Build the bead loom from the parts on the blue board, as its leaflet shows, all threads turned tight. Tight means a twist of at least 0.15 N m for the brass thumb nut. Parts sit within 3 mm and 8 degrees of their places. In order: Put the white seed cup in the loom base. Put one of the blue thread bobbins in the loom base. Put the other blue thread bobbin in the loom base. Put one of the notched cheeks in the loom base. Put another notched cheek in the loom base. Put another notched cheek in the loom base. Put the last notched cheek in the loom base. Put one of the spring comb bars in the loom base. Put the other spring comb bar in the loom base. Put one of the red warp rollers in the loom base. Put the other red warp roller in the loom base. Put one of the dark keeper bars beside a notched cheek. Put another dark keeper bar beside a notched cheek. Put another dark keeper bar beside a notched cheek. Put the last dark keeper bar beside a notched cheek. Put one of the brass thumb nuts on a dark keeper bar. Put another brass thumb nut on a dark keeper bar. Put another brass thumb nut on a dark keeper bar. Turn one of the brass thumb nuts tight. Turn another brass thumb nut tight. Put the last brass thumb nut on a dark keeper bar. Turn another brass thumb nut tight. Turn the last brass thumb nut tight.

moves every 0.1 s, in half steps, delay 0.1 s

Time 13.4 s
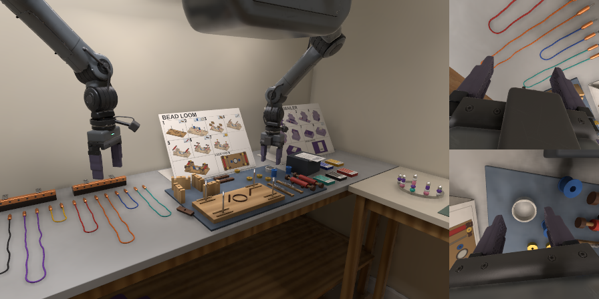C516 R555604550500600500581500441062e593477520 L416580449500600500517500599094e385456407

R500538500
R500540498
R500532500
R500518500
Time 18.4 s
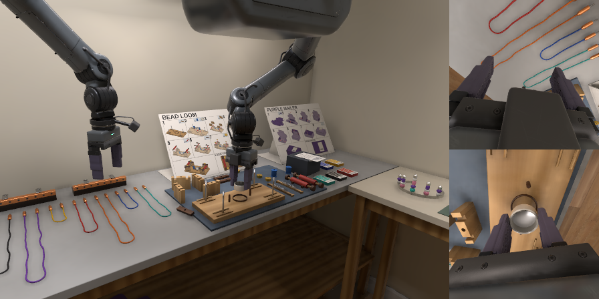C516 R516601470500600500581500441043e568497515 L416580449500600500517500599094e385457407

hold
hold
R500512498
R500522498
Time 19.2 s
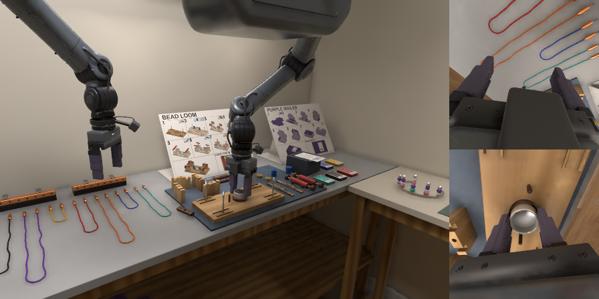C516 R516607470500600500581500441043e567499513 L416579449500600500517500599094e385457407

R500508500
hold
hold
R500500500500500500510
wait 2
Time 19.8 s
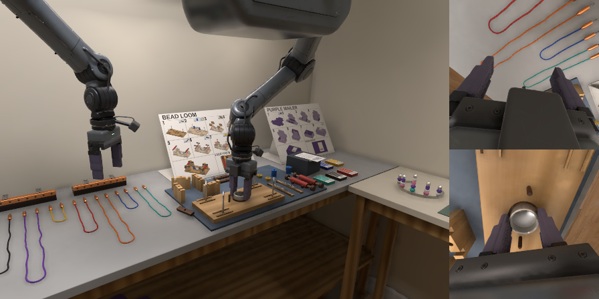C516 R516608470500600500581500441043e567500513 L416580449500600500517500599094e385457407

hold
hold
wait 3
R500472500
R505444507500502500497
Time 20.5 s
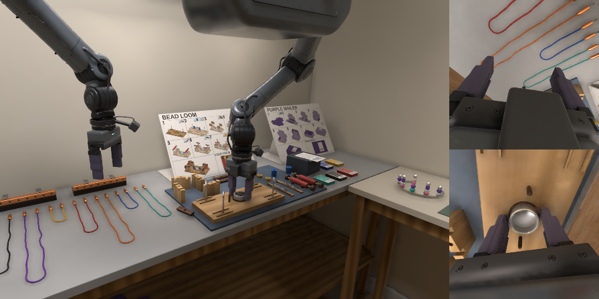C516 R516608470500600500581500441053e568499513 L416580449500600500517500599094e385457407

R521432530e531458529
R540432550500504500500e551444533
R554442567500506500500
R563456576498506498500
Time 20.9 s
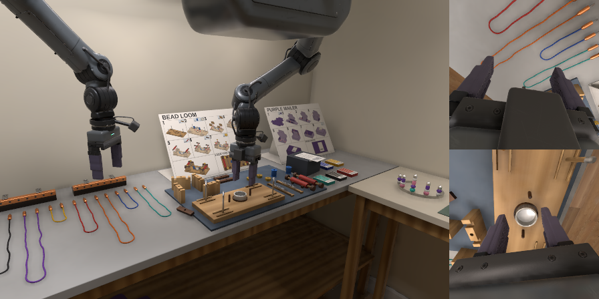C516 R522593478499600500579501439052e579488520 L416579449500600500517500599094e385457406

R567470582500506498497
R566478586500506500500
R568486587500508500500
R568492587500508500497
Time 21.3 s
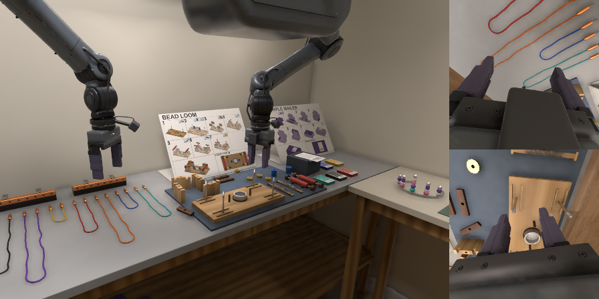C516 R537586497500600500576500435047e599475519 L416579449500600500517500599094e385457406

R566498586500506500500e560458483
R568502587500506500500e548462484
R568510587500508500500e539470486
R569516585500508500500
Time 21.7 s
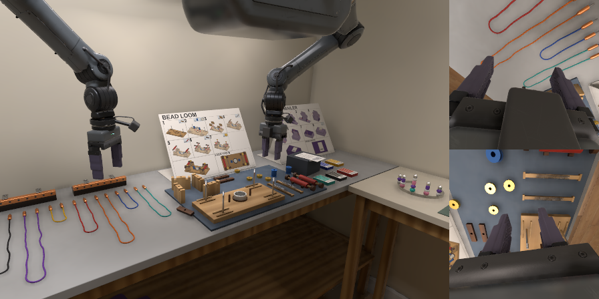C516 R552586516500600500572500431044e610467515 L416579449500600500517500599094e385457407

R567524584502506500500
R565532582502506500500
R561542578500506500500
R554546571500506500500
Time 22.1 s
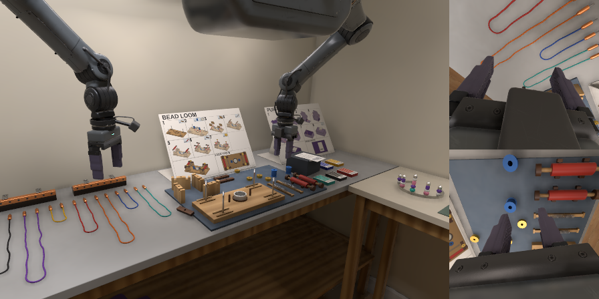C516 R567592534500600500569500427044e612468514 L416580449500600500517500599094e385457406

R539542552
R527534533
R513518515
R503504506
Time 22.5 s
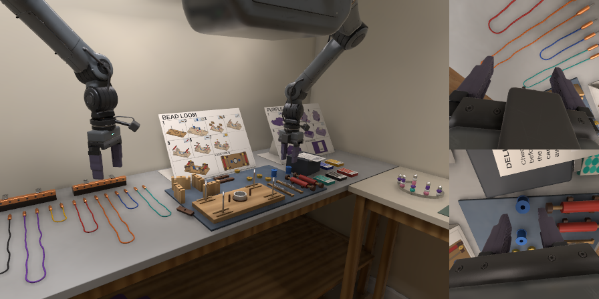C516 R575601545500600500567500426044e609471515 L416579449500600500517500599094e385457407

R500500500500502500500
hold
hold
R498528500
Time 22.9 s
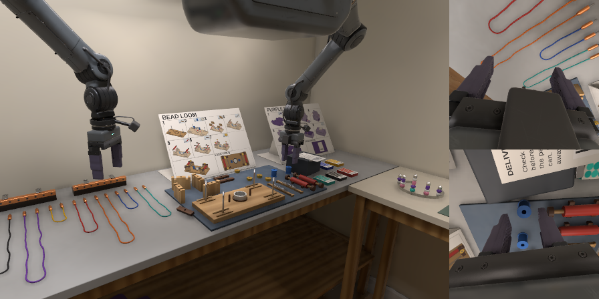C516 R575601545499600500567500425044e609471515 L416580449500600500517500599094e385457407

R498556500500500498496
R498562498
R500550500e470530501
R502528500e482514502
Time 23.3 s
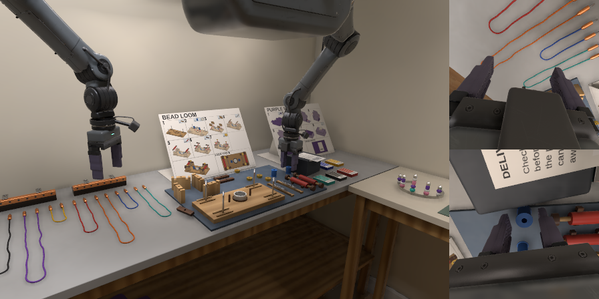C516 R575612545500600499567499425043e602480516 L416579449500600500517500599094e385457407

R500508502502500500496
hold
R500498500500500500496
hold
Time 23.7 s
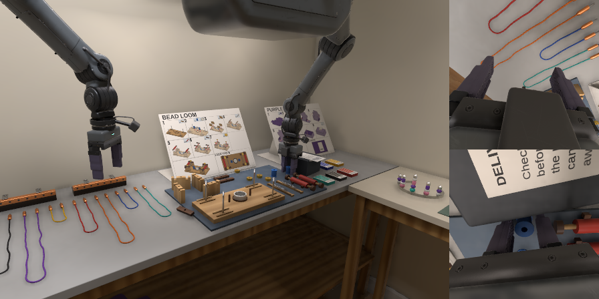C516 R575614545500600500567500425032e601480516 L416580449500600500517500599094e385457407

R500500500500500500496
hold
R500500500500500500496
R500500500
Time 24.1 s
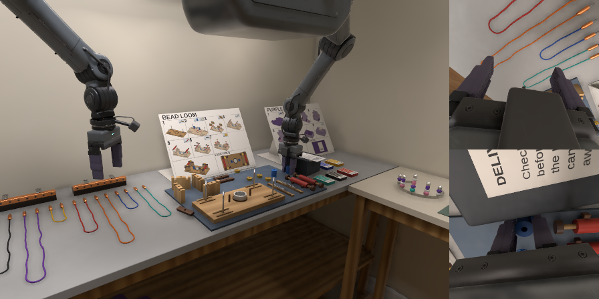C516 R575614545500600500567500425026e601480516 L416579449500600500517500599094e385457407

R500496498500500500496
R498478496
R493458491
R479446470
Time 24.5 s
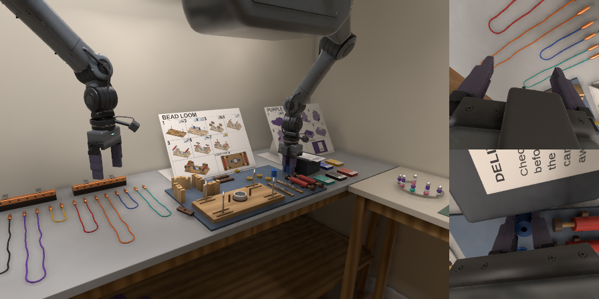C516 R574611544500600500567500425025e604477516 L416579449500600500517500599094e385457406

R461444444
R448450429
R444454427
R443460420
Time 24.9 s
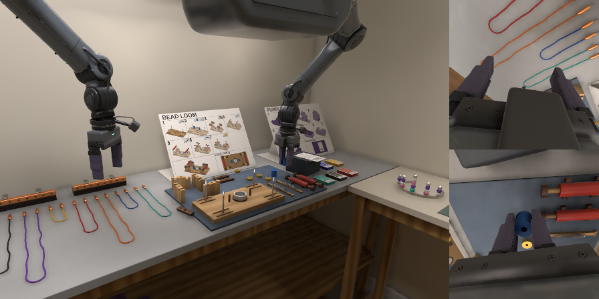C516 R565599532500600501567500425025e610471514 L416580449500600500517500599094e385457406

R443464418e493494505
R439470418
R439472420
R441478416
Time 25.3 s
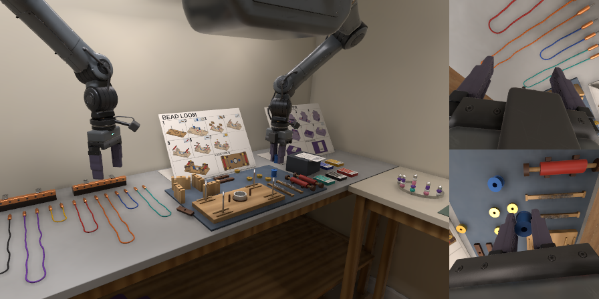C516 R552591514500600501567500425025e607471516 L416579449500600500517500599094e385457407

R439480416
R437484416
R438492414e432538516
R438504414e420546513
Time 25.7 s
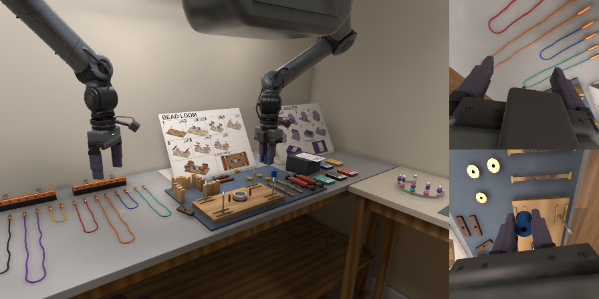C516 R539587495500600500567500425025e596478519 L416580449500600500517500599094e385457407

R439516418e417552504
R452538433
R464554451
R482554472
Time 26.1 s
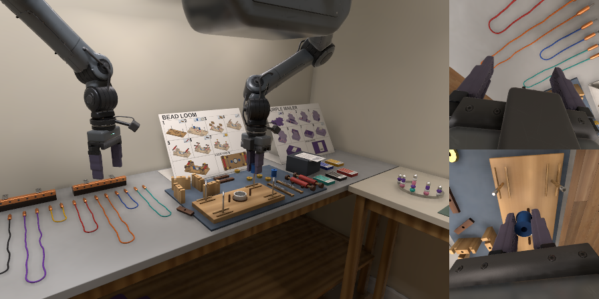C516 R527593479500600500567500425025e580490518 L416579449500600500517500599094e385457407

R495544491
R502526502
R500508502
hold
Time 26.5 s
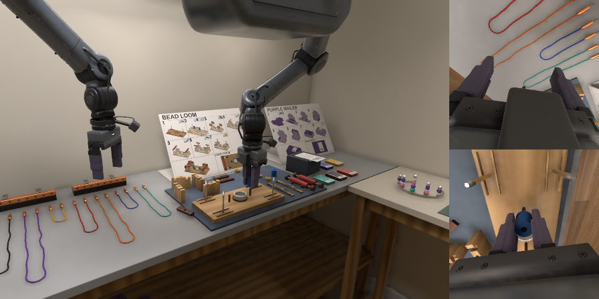C516 R526601477500600500567500425025e579493516 L416580449500600500517500599094e385457407

hold
R500508500
R500514500
R500516500
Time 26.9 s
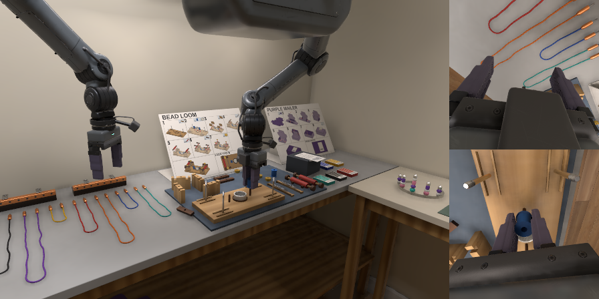C516 R526602477500600500567500425025e579494515 L416580449500600500517500599094e385457407

R500516500
R500522500
R500530500
R500526500
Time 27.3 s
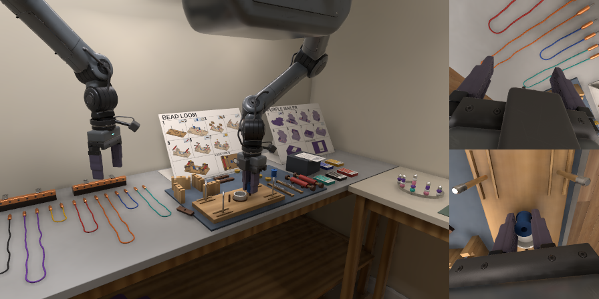C516 R526608477500600500567500425025e578496514 L416579449500600500517500599094e385457407

R500514498
R500506500
hold
hold
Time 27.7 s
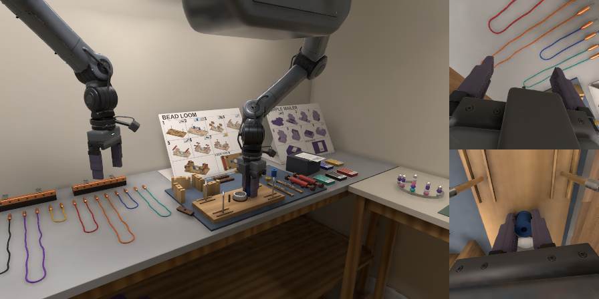C516 R526610477500600500567500425025e578497513 L416580449500600500517500599094e385457407

R500500500500500500510
hold
hold
hold
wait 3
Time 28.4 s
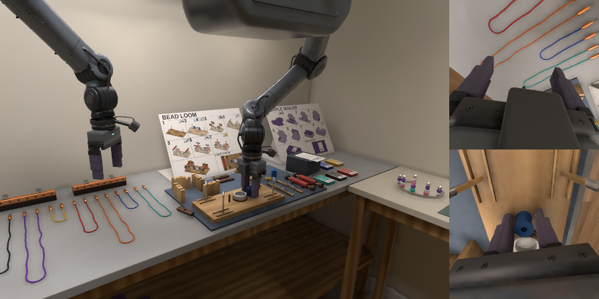C516 R526610477500600500567500425035e578497513 L416580449500600500517500599094e385457407

hold
R500474500e501486510
R502446502e508474517
R505424511500500500503e518464522
R510412517500500500504e524456522
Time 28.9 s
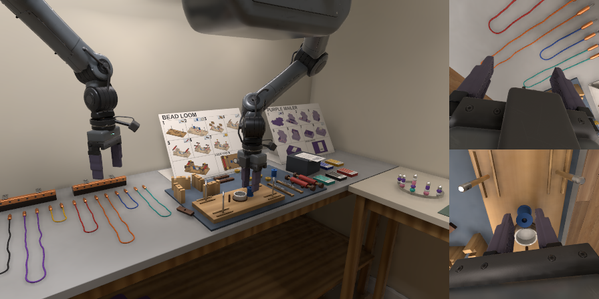C516 R526599477500600500567500425035e580492517 L416580449500600500517500599094e385457407

R519414536e536446521
R527426553500500500503
R538452570
R545480582
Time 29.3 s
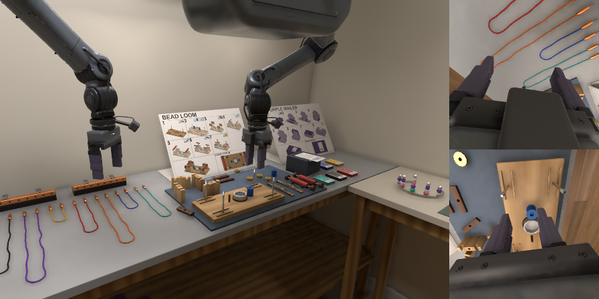C516 R532583488500600500567501425042e591480520 L416579449500600500517500599094e385457406

R548504587
R548520587
R544532584
R544540584500500500503
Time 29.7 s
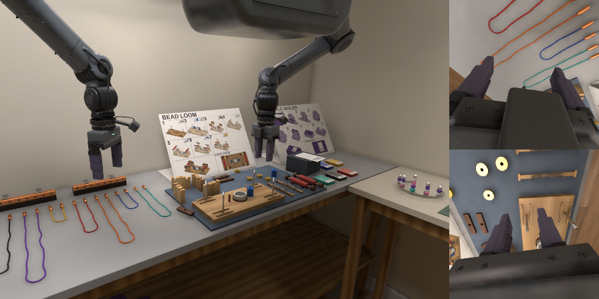C516 R542587508500600500567500426042e602473518 L416580449500600500517500599094e385457406

R545544582e510494497
R543544580
R541542578
R540538572
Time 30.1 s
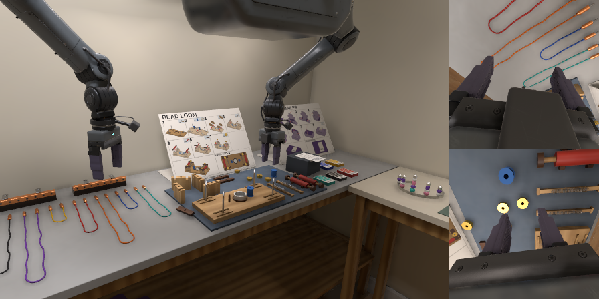C516 R552597526500600500567500425045e604473517 L416579449500600500517500599094e385457407

R531528557
R520516540
R510508519
R503502506
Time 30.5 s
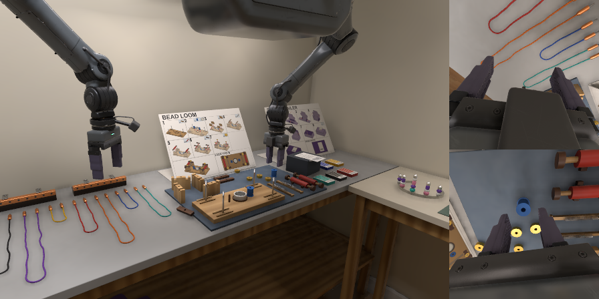C516 R557601535500600500567500426045e603475517 L416579449500600500517500599094e385457407

hold
hold
R500528498
R500556498500500500496
R500562498
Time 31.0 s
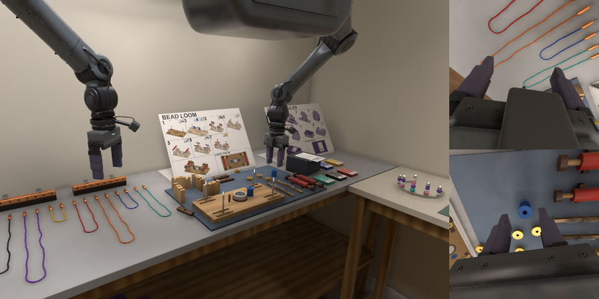C516 R557605535500600500567500425045e600478517 L416580449500600500517500599094e385457407

R500550500
R500528500
R500508500500500500496
hold
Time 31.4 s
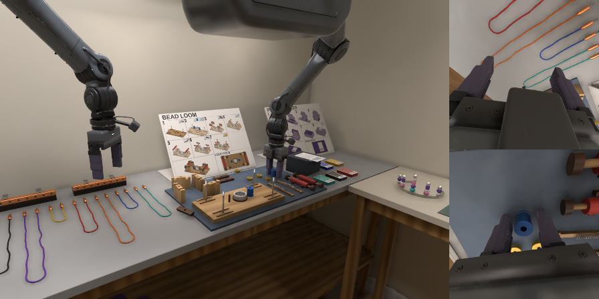C516 R557614535500600500567500425037e596483517 L416579449500600500517500599094e385457407

R500500500500500500496
hold
R500500500500500500496
hold
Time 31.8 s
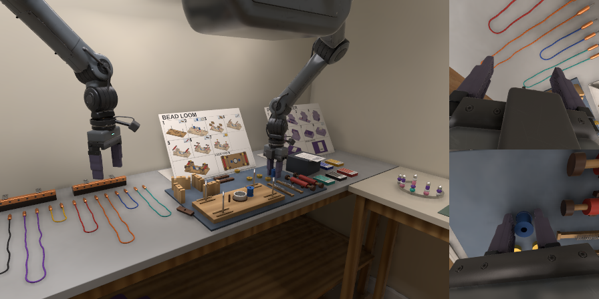C516 R557614535500600500567500425029e596483517 L416580449500600500517500599094e385457407

R500500500500500500496
hold
R498496500500500500496
R496472496e509478507
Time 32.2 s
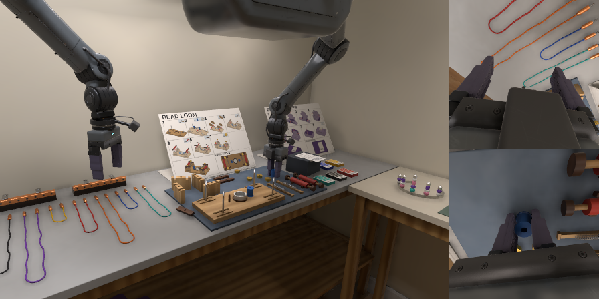C516 R557614535500600500567500425025e596483517 L416580449500600500517500599094e385457407

R493446489
R480430472
R465428447
R450434431
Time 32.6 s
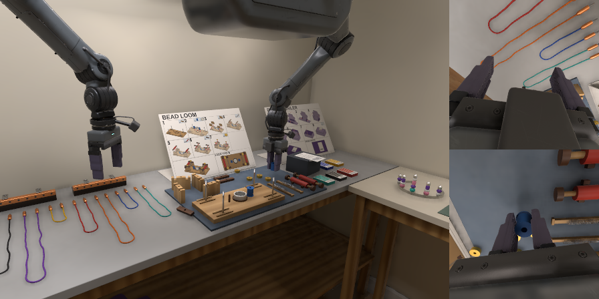C516 R554602530500600500567500425025e602475517 L416580449500600500517500599094e385457406

R445444423
R441456418
R439464416e467508513
R438472414
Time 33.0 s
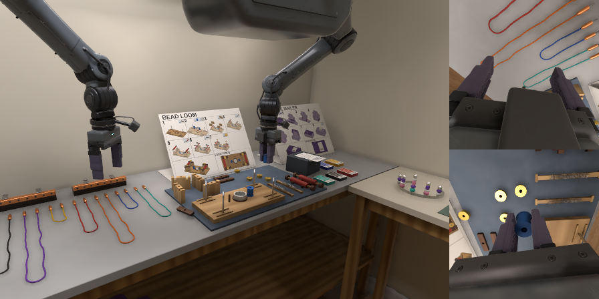C516 R541590513500600500567500425025e599475519 L416580449500600500517500599094e385457407

R438478412
R438486410
R436492410
R436502410e413544502
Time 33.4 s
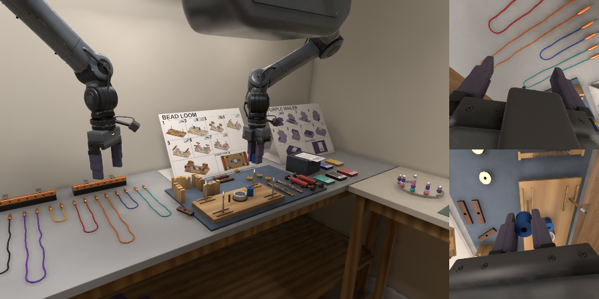C516 R528586493500600500567500425025e586482521 L416580449500600500517500599094e385457407

R438512412e406546493
R440524414e407552481
R443536416e414556472
R452542431
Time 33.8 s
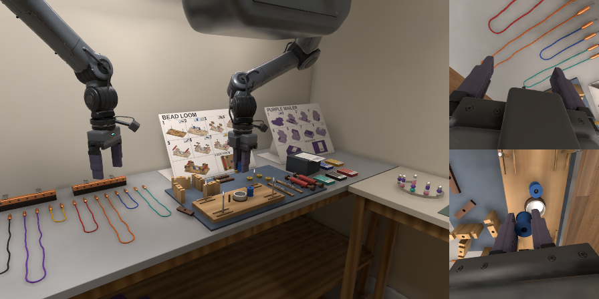C516 R514589474500600500567500425025e565494517 L416579449500600500517500599094e385457407

R463544448
R480542472
R495538489
R500522500
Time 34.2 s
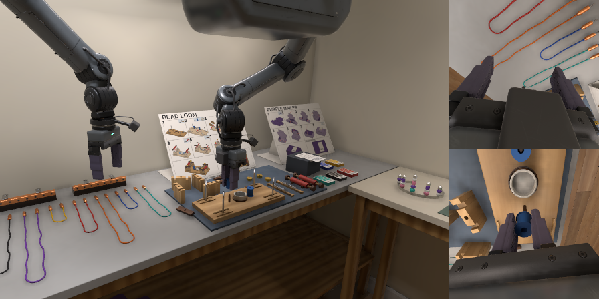C516 R507599464500600500567500425025e558501512 L416579449500600500517500599094e385457407

hold
hold
hold
R500508500
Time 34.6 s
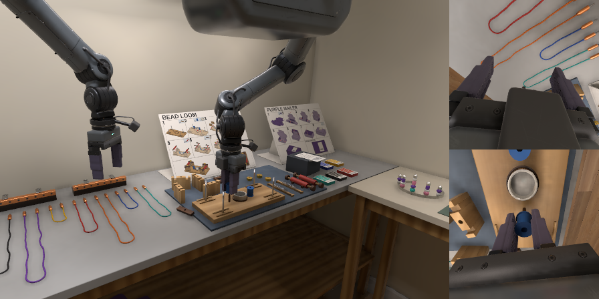C516 R507601464500600500567500425025e558501511 L416580449500600500517500599094e385457407

R500514500
R500516498
R500516500
R500522500
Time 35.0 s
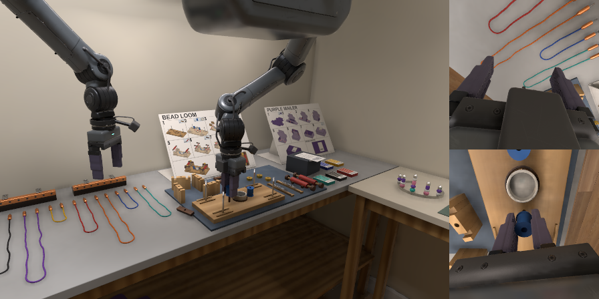C516 R507604464500600500567500426025e558502510 L416580449500600500517500599094e385457407

R500530500
R500526500
R500514500
R500506500
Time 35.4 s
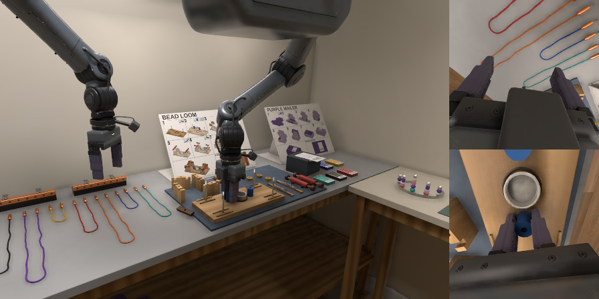C516 R507609464500600500567500425025e558504509 L416580449500600500517500599094e385457407

R500502500
hold
hold
R500500500500500500510
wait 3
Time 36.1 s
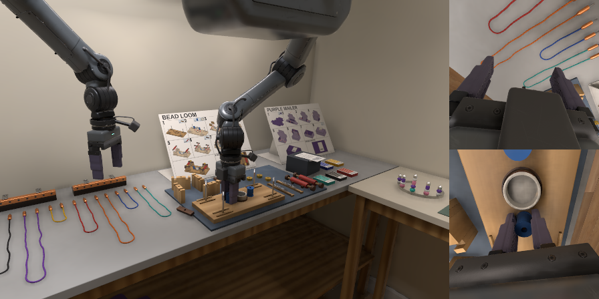C516 R507610464500600500567500425025e558504509 L416580449500600500517500599094e385457407

hold
hold
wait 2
R500476500
R498452502e499480516
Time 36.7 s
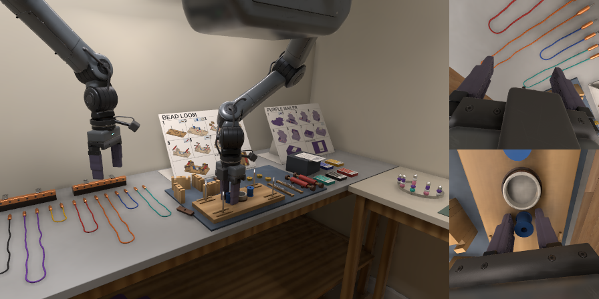C516 R507609464500600500567500425035e558503509 L416580449500600500517500599094e385457407

R495444510e494476520
R490450517500498500500
R472462538500496500500
R454474562500494498500
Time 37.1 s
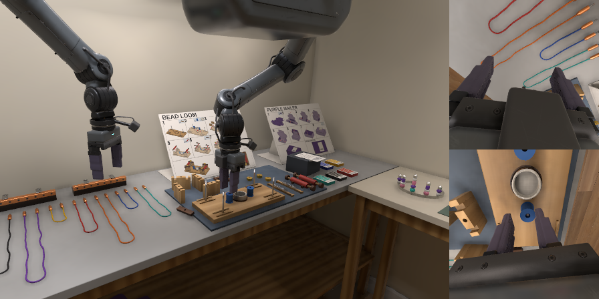C516 R505598467499600500567500426035e557498514 L416580449500600500517500599094e385457407

R445490573500494498500
R447502571500494500500
R461510555
R475512536500496500500
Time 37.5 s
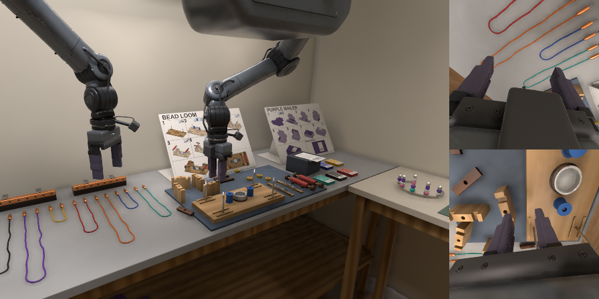C516 R494596482500600500570500429035e552494515 L416579449500600500517500599094e385457407

R486508517
R495502508
hold
R500500500
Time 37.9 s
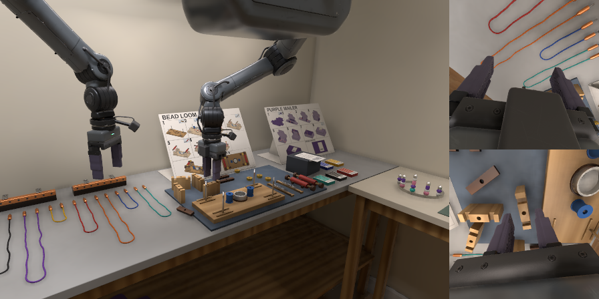C516 R492597486500600500572500430035e551494515 L416580449500600500517500599094e385457407

hold
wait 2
R502500498
hold
hold
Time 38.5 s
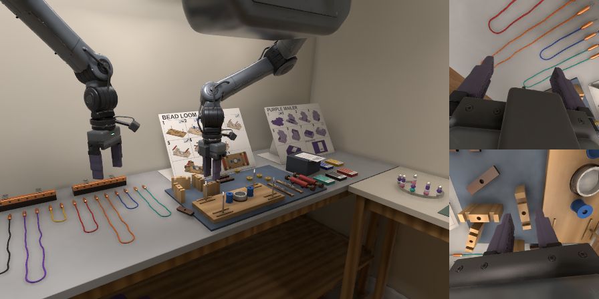C516 R492597485500600500572500430035e551494515 L416580449500600500517500599094e385457407

hold
R500526500
R498550500500500500493e489516487
R500552498
R500540500
